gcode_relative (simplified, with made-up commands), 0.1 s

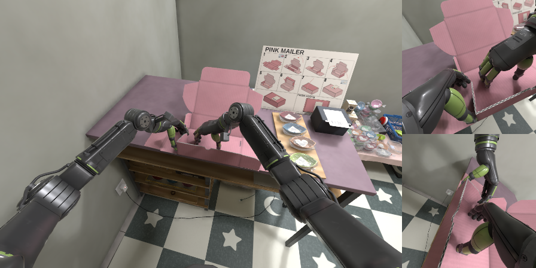R 566 2 817, 2 0 -100, 36 93 1, 77, tips 16 1 125, 21 94 125, 4 91 125, -13 95 121, -28 95 107. L 578 109 831, -11 -43 -90, -97 23 1, 72, tips 6 1 123, 21 -89 126, 4 -83 125, -12 -97 121, -28 -98 106. Base. Head 3 46. Camera 73 7 1369, 71 3 -70, 5 -100 0

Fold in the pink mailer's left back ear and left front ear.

T1 G91 G1 X0.0 Y0.0 Z0.0 A0.0 B0.0 C0.0 S61.3
T2 G91 G1 X0.0 Y0.0 Z0.0 A0.0 B0.0 C0.0 S59.1
T2 M100 (thumb) 1.2 14.9 0.6
T2 M100 (index) 0.0 -4.8 -0.5
T2 M100 (middle) 0.0 -8.7 0.6
T2 M100 (little) -0.1 -0.9 -0.3
